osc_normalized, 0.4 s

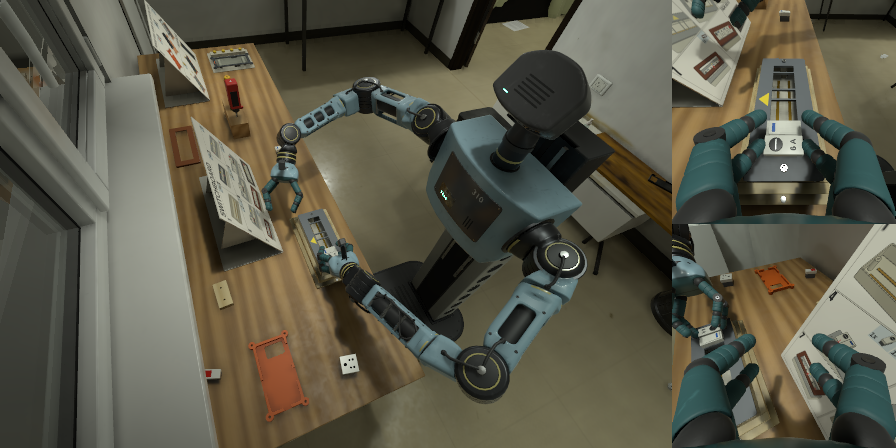R 519 -263 149, 36 77 -53, 90 -43 0, 58, tips 19 -37 131, 19 37 131, -19 37 131, -19 -37 131. L 414 -99 83, 0 -82 -57, -100 0 0, 35, tips 19 26 131, 19 -26 131, -19 -28 131, -19 28 131. Base. Camera 658 336 933, -28 -51 -81, -92 38 9

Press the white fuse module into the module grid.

[0.000, 0.000, 0.000, 0.000, 0.000, 0.000, -0.04, 0.000, 0.000, 0.000, 0.000, 0.000, 0.000, 0.000, 0.000, 0.000, 0.000, 0.000, 0.000, 0.000, 0.000, 0.000, 0.000, 0.000, 0.000, 0.13, 0.000, 0.066, 0.000, 0.000, -0.063, -0.001, 0.000, -0.055, 0.013, 0.000, 0.062, 0.012, 0.000, 0.000, 0.000]
